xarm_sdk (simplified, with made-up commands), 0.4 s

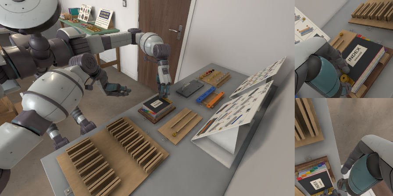R 496 216 143, 59 74 -33, -56 7 -83, 4, tips 21 41 153, 24 76 154, 9 54 93. L 589 421 74, -1 0 -100, -85 52 1, 22, tips 21 -37 153, 34 -79 155, 9 -79 155. Base. Camera 948 -196 584, -47 63 -62, 77 64 6
right.set_servo_cartesian([496.2, 216.0, 143.3, -111.9, 26.8, -48.9])
right.set_gripper_position(28)
right.move_thumb(21.0, 40.8, 153.1)
right.move_index(23.8, 76.1, 154.5)
right.move_middle(8.8, 54.1, 93.0)
left.set_servo_cartesian([588.8, 420.6, 74.4, 179.4, -0.2, -121.5])
left.set_gripper_position(160)
left.move_thumb(21.2, -36.7, 153.2)
left.move_index(33.5, -79.5, 154.8)
left.move_middle(8.7, -79.4, 154.6)
base.move(0.0, 0.0, 0.0)

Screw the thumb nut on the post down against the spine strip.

right.set_servo_cartesian([496.5, 216.1, 143.1, -111.9, 26.8, -48.9])
right.move_thumb(21.1, 40.6, 153.1)
right.move_index(23.7, 76.2, 154.5)
right.move_middle(8.8, 54.1, 93.1)
left.set_servo_cartesian([589.4, 420.1, 75.4, 180.2, 0.5, -85.5])
left.set_gripper_position(162)
left.move_thumb(21.2, -36.2, 152.6)
left.move_index(34.1, -79.1, 154.2)
left.move_middle(8.7, -79.3, 154.7)
base.move(0.1, -0.1, 0.0)
